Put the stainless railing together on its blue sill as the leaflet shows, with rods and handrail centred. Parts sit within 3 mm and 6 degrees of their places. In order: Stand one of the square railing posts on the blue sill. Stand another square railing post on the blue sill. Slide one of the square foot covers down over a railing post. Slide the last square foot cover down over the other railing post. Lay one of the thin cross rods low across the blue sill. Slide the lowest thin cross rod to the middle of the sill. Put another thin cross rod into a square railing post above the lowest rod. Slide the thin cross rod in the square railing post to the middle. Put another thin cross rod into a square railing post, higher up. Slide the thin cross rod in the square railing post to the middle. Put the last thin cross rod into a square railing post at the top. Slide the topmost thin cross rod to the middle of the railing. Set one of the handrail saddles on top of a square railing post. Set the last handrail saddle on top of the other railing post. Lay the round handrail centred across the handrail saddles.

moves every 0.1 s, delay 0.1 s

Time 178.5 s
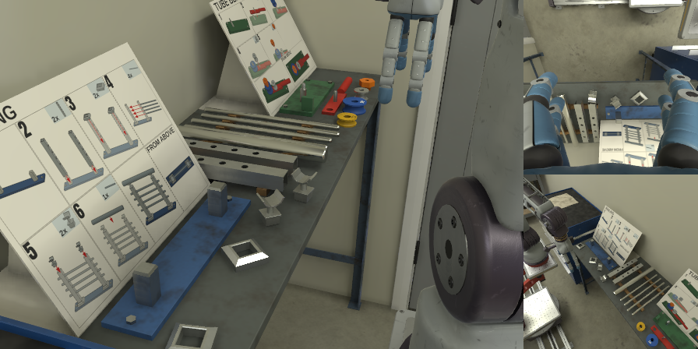C528 R552566444500600500467500406126t518426647i518574647m482574647r482426647e556466357

hold
B500497503
B500491509
B500481519
B500471529
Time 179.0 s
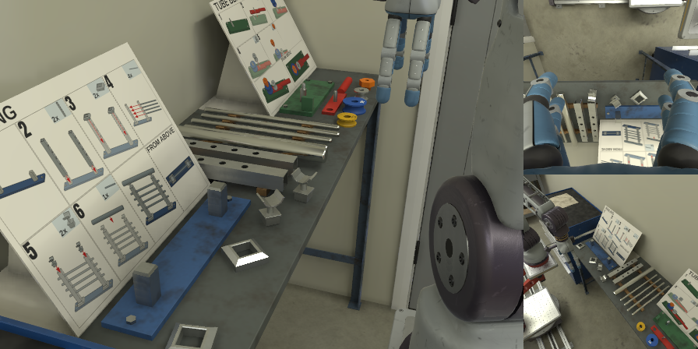C528 R551565445500600500468500405126t518426647i518574647m482574647r482426647e556466358

B499461538
B497453546
B495445553
B493439559
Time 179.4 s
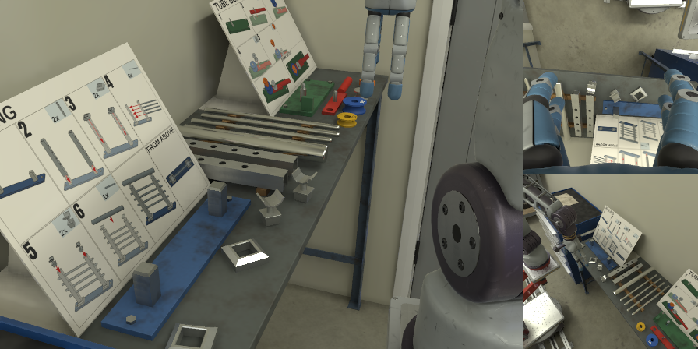C528 R544566451501600500479501402126t518426647i518574647m482574647r482426647e559466365

B490434564
B486431567
B482430569
B479431569
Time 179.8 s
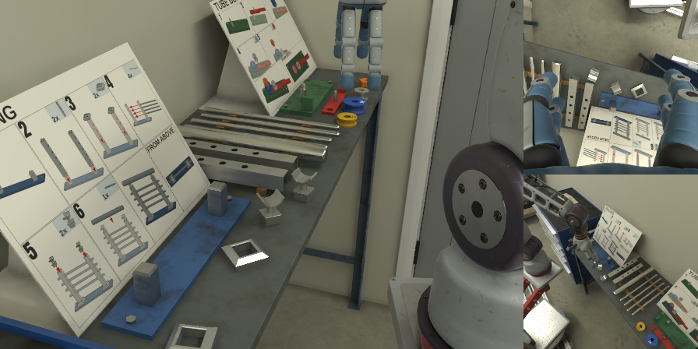C528 R536566460501600501498501400126t518426647i518574647m482574647r482426647e565466378

B476433568
B474437566
B473443562
B473449557
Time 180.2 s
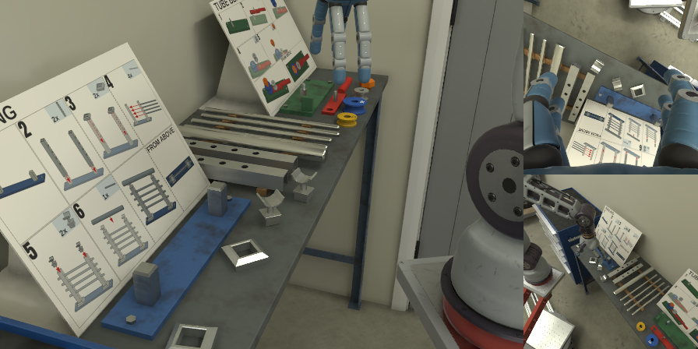C528 R530566467500600501517500401126t518426647i518574647m482574647r482426647e575466391

B474457550
B477464542
B481473534
B485481525
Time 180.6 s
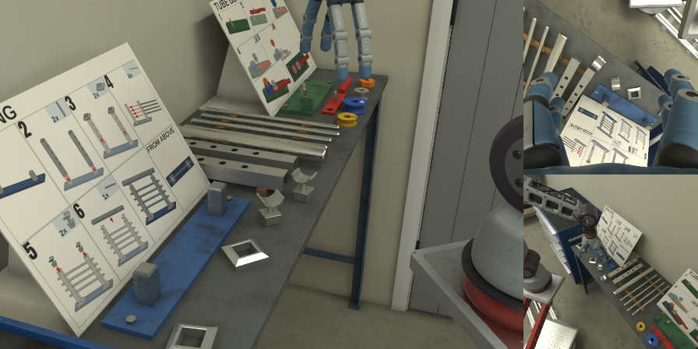C528 R529566469500600501530501405126t518426647i518574647m482574647r482426647e583466401

B491489515
hold
hold
hold
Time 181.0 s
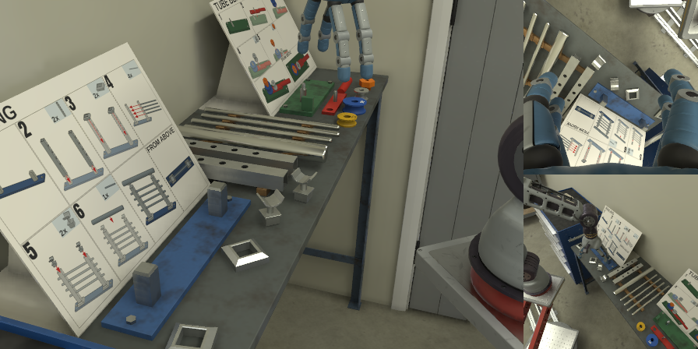C528 R529566469500600501534500406126t518426647i518574647m482574647r482426647e587466404

hold
hold
R497503503500508500500t500502500i500498500m500498500r500502500
R493507505500516500500t500506500i500494500m500494500r500506500
R489511508500524500500t500509500i500491500m500491500r500509500
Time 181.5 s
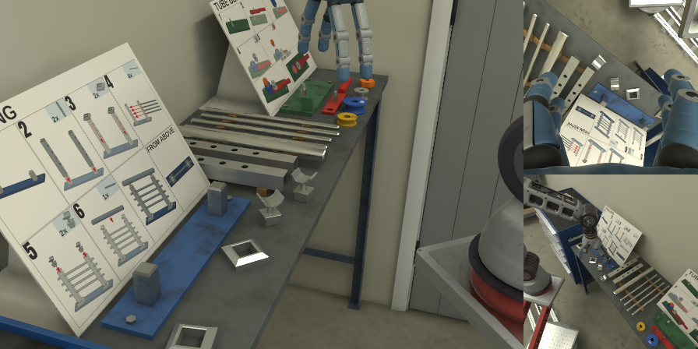C528 R529566469500600501530501405126t518427647i518573647m482573647r482427647e586466405

R487512510500528500500t500510500i500490500m500490500r500510500
R486513511500531500500t500509500i500490500m500490500r500510500
R486513511500531500500t500507500i500490500m500490500r500510500
R486513511500531500500t500506500i500489500m500489500r500511500
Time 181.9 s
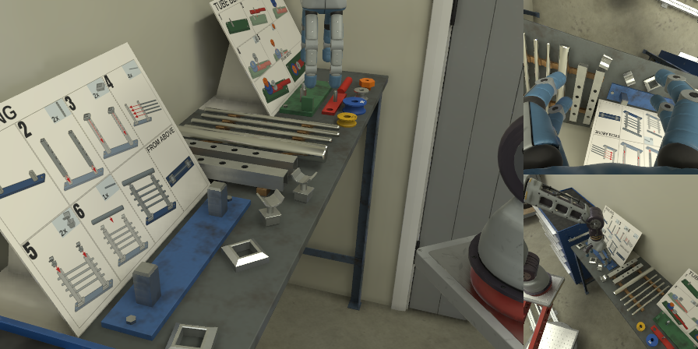C528 R524571473500600500492500400107t518439647i518561647m482561647r482439647e581467411

R486514511500531500500t500505500i500489500m500489500r500511500
R486513511501531500500t500506500i500489500m500489500r500511500
R486513511501531500500t500507500i500489500m500489500r500511500
R486513511500531500500t500508500i500489500m500489500r500511500
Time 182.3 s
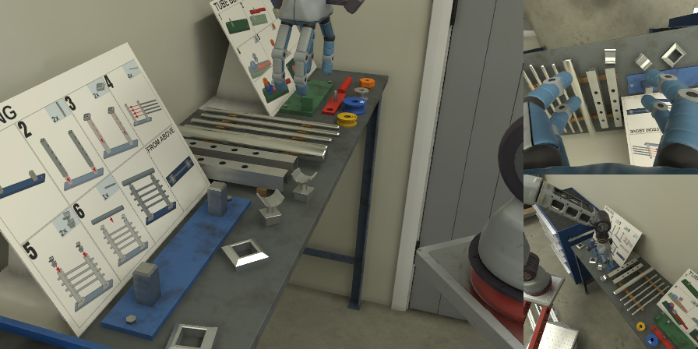C528 R518576478501600500450501413086t518446647i518548647m482548647r482452647e574469417

R486514511500531501500t500508500i500489500m500489500r500511500
R486514511500531501500t500509500i500489500m500489500r500511500
R486513511500531500500t500509500i500488500m500488500r500512500
R486513511500531500500t500509500i500494500m500494500r500506500
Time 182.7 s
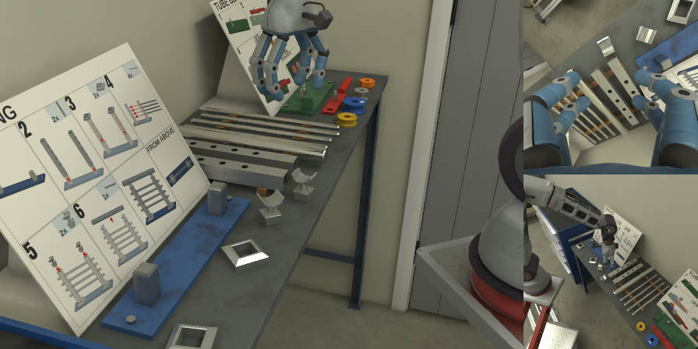C528 R512582482500600500418500443063t518456647i518535647m482535647r482465647e568471424

R486514511500531500500t500509500i500494500m500494500r500506500
R486514511500531500500t500510500
R486514511500531500500t500506500
R487513511501531500500t500506500
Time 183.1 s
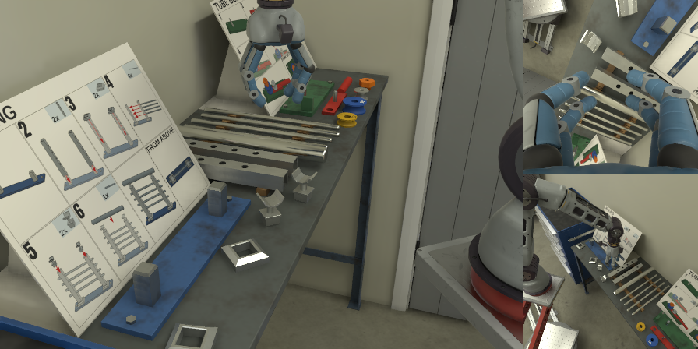C528 R507587487501600500401501484043t518468647i518527647m482527647r482473647e561474430

R487513511501532500500t500504499i500494498m500494498r500506498
R486513511500531500500i500500499m500500499r500500499
R486513510500531500500t500501500i500501500m500501500r500499500
R486514511500531500500
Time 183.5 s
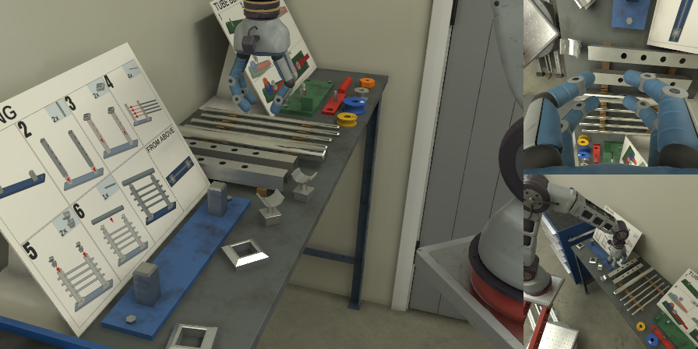C528 R501592492501600500404501529033t518474646i518523646m482523646r482477646e555478436

R486513511501531501500
R486514511500531501500
R486513510500531500500
R486514511500531500500
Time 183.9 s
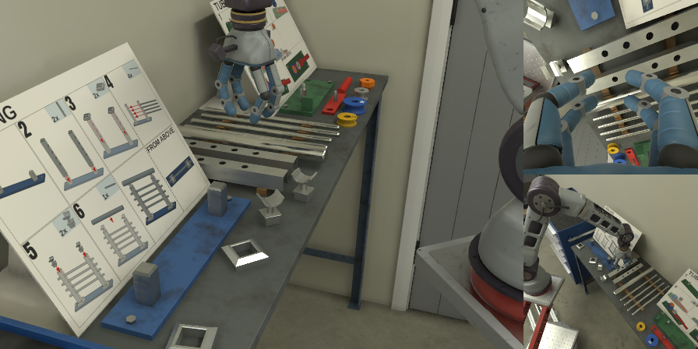C528 R495598496500600500426500567036t518474647i518526647m482526647r482474647e549483441

R486513511501531500500
R486513511500532500500
R486513511500531500500
R487513511500531500500
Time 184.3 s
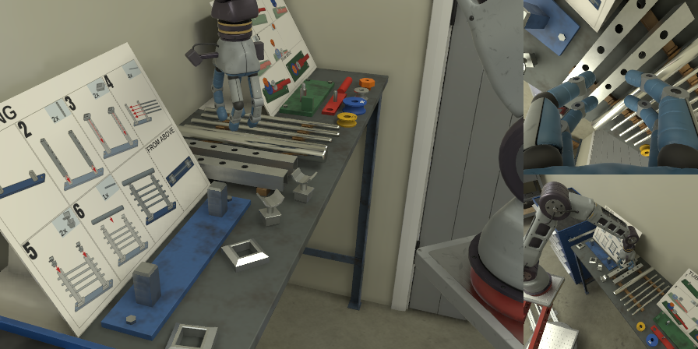C528 R489603501500600500462500593036t518474647i518526647m482526647r482474647e544488446

R487514511500531500500
R486514511500531500500
R486513511501530500500
R489510508501525500500
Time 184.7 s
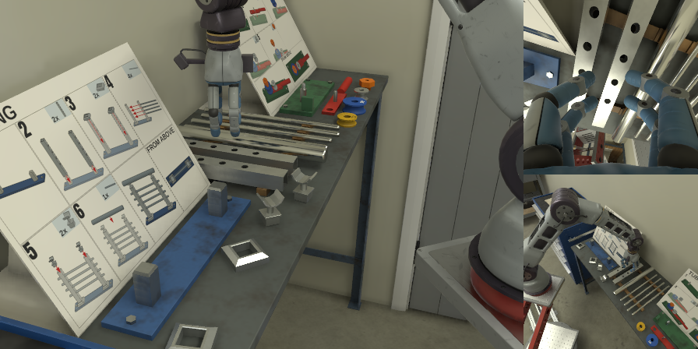C528 R484609505500600499506501600036t518474647i518526647m482526647r482474647e538494451

R492507506501519501500
R496504503500510501500
R499501502500504500500
hold
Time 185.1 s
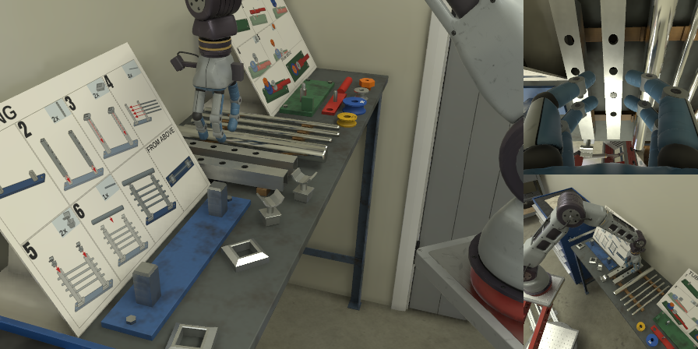C528 R480612508500600500533500594036t518474647i518526647m482526647r482474647e536498453

R500500500
hold
hold
R499509501
R498517503
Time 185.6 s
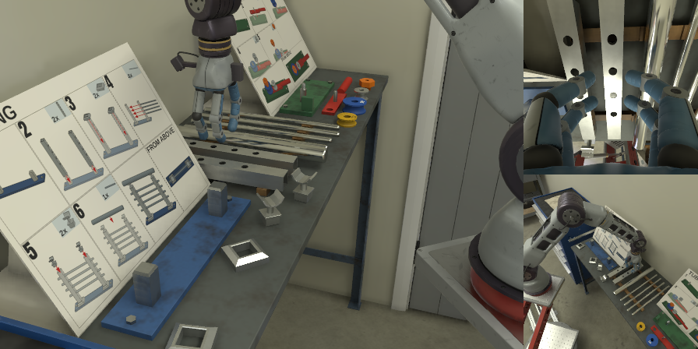C528 R480612508500600500534500594036t518474647i518526647m482526647r482474647e536498453

R498522503
R499519503
R500517502500499500500
R500512501
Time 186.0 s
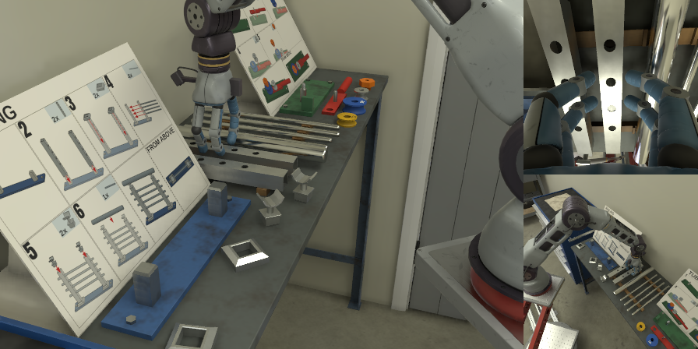C528 R480621509500600500534500594036t518474647i518526647m482526647r482474647e533502456

R500507500
hold
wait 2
Rt500504500i500496500m500496500r500504500
Rt500506500i500495500m500495500r500505500
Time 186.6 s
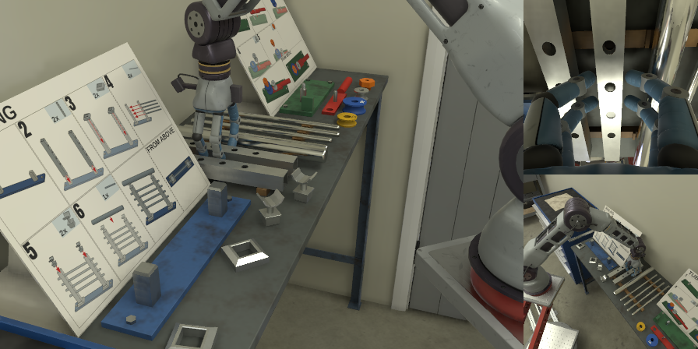C528 R480623510500600500533500594036t518474647i518526647m482526647r482474647e532504457

Ri500495500m500495500r500505500
Ri500495500m500495500r500505500
Ri500499499m500499499r500502499
Rt500513495i500483494m500484494r500517494
Rt500524489i500469485m500469485r500531485
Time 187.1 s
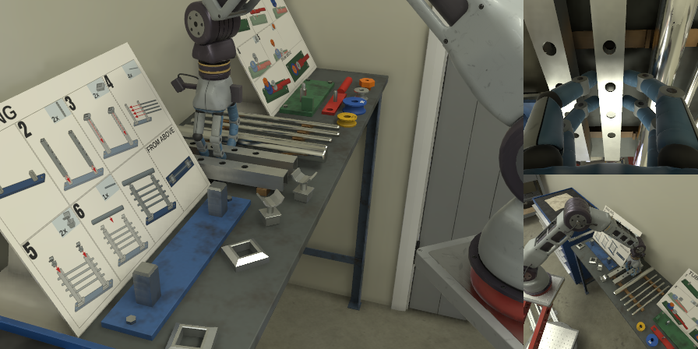C528 R480623509500600500533500594028t518478647i518522647m482522647r482478647e532504457

Rt500530484i500460477m500460477r500540477
R500492500t500529486m500461478r500539478
R500479500t500528486
R505465495499498504500
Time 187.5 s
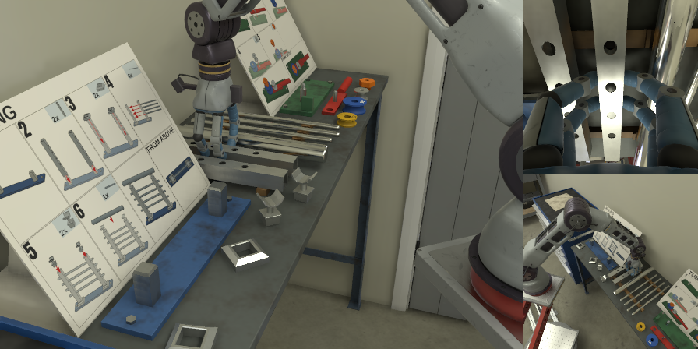C528 R480623509500600500533500594023t518481646i518520646m482520646r482481646e532503457

R514456487496493509500r500538479
R520454478493489514500
R519457470491486517500
R514460463490484519500
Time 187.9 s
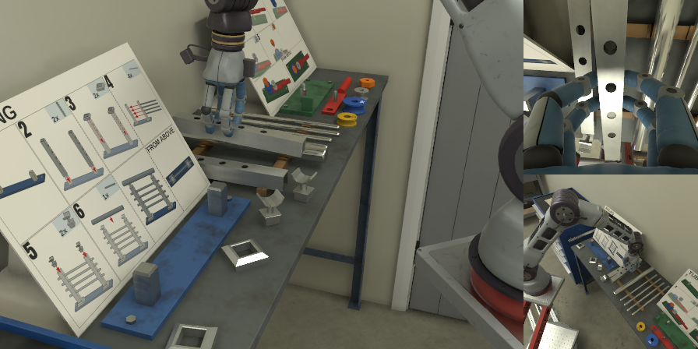C528 R484607504489599495525508597023t518481646i518520646m482520646r482481646e543492451

R508463459489483521500
R502467456488483522500
R498470454488482522500
R494473452489482522500
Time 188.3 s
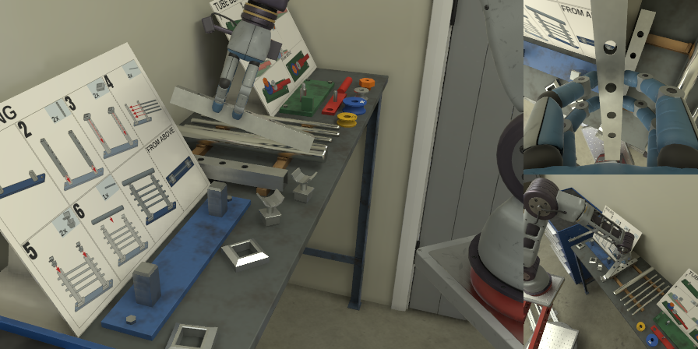C528 R487592487464590476497525597023t518481646i518520646m482520646r482481646e556481443

R491477452489482522500
R488479451488483522500
R486482450488483522500
R484484449489483522500
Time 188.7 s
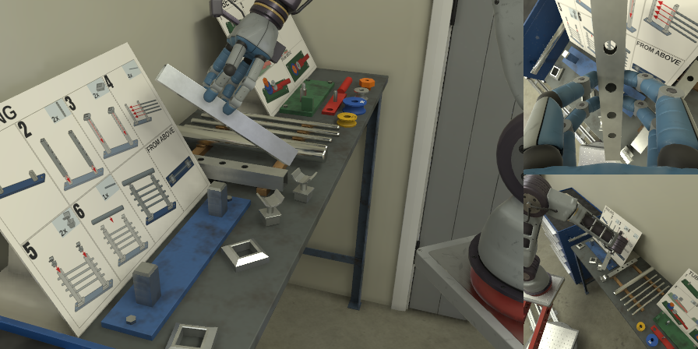C528 R483582467448571453465532588023t518481646i518520646m482520646r482481646e560478439

R483487449489482521500
R482489449489482521500
R481491449489483521500
R481493448489483521500
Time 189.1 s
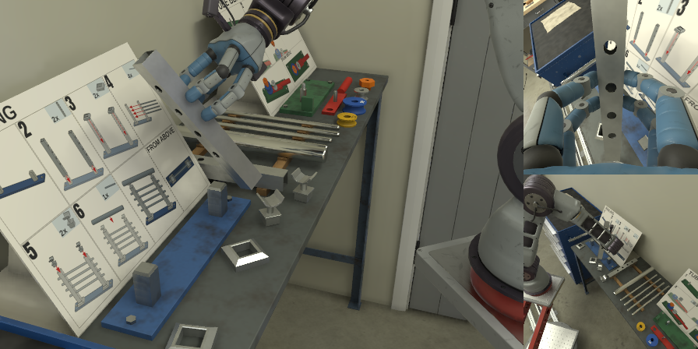C528 R476576446444546431436528571023t518481646i518520646m482520646r482481646e554480440

R481495447489483521500
R481497446488483522500
R481499446488483522500
R484504453490485519500
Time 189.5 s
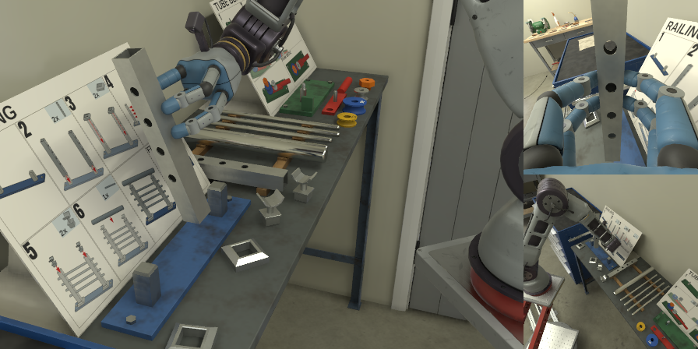C528 R468573424453519414415514550023t518481646i518520646m482520646r482481646e541487440

R489509466493489514500
R495509480495493508500
R498505491
hold
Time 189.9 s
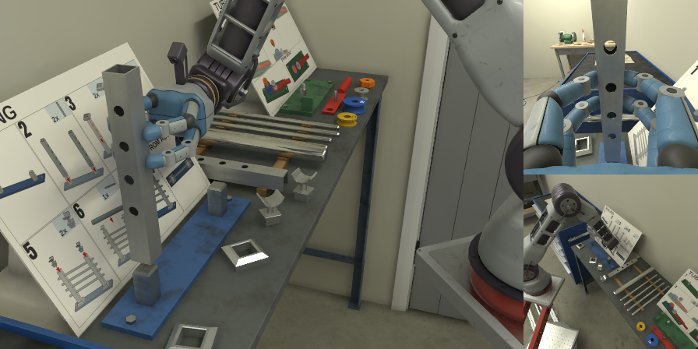C528 R463575409466501406406500534023t518481646i518520646m482520646r482481646e528496440

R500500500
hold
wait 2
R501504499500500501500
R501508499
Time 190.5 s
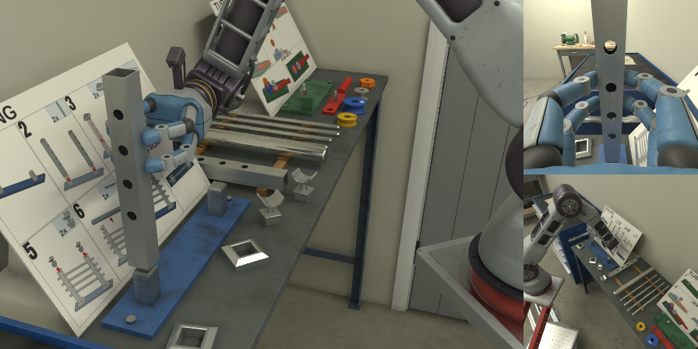C528 R463575408467501406406500533023t518481646i518520646m482520646r482481646e527496440

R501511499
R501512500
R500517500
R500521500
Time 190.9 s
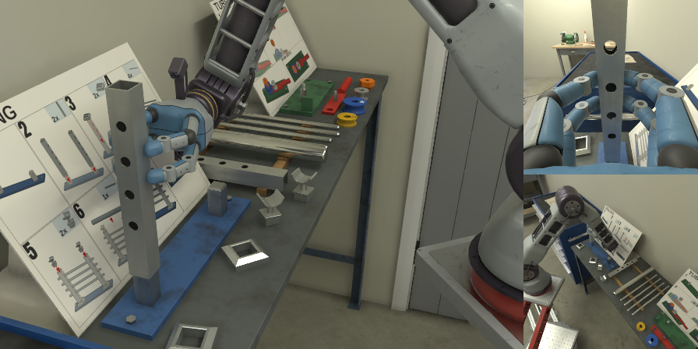C528 R464580408467500406406499533023t518481646i518520646m482520646r482481646e525499441

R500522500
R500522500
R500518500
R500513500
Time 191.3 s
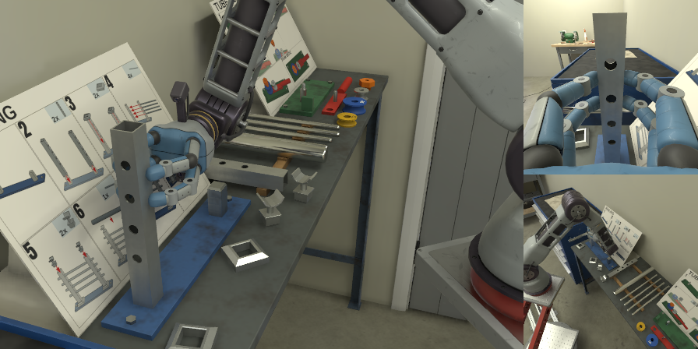C528 R463588408467500406406499533023t518481646i518520646m482520646r482481646e520505444

R500507500
R500503500
hold
hold
